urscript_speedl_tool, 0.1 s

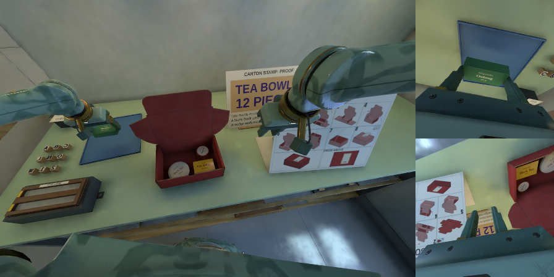R 174 303 264, -2 95 32, -99 1 -11, 30. L -412 414 378, -8 94 33, -98 0 -22, 83. Base. Head 6 52. Camera 541, 0 78 62, 100 0 0

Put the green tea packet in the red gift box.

speedl(in_tool([0.000, 0.000, 0.000, 0.00, 0.00, 0.00]), a=5) # right
rq_move(185) # right
speedl(in_tool([0.207, -0.036, -0.096, -0.01, 0.21, 0.09]), a=5) # left
rq_move(74) # left
set_base([0.000, 0.000, 0.00])
set_head([0.00, 0.00])
